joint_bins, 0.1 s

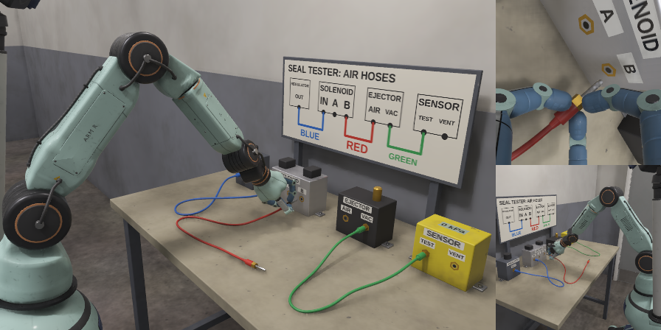R joints 7 23 110 -40 -9 96, 607 -61 897, 69 -1 -72, 36 -87 35, 13, tips 0 -16 132, 11 6 132, -13 6 132. Torso joints 196. Base. Camera -160 -843 1388, 59 75 -32, 79 -62 0

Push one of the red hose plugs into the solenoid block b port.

128 128 128 128 128 128 0 128 128 128 128 128 128 128 128 128 128 128 128 128
